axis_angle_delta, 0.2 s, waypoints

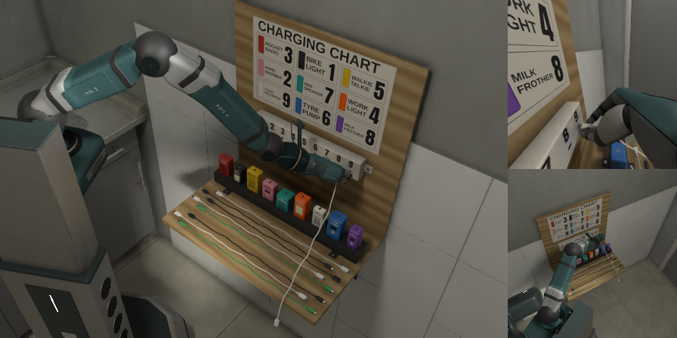R 201 -740 1068, 59 -48 -65, -58 -81 7, 0, tips 15 36 124, 16 58 125, 6 45 62. Base. Camera -820 -698 1989, 73 15 -67, 19 -98 0

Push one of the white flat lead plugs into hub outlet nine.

position: 0.4 -0.1 0.0; rotation: 0.81 0.44 0.39 0.3; gripper: 0.1; thumb: 0.2 1.6 -0.6; index: 0.3 -1.5 -0.6; middle: 0.0 0.0 0.0
base: 0.0 0.0 0.0
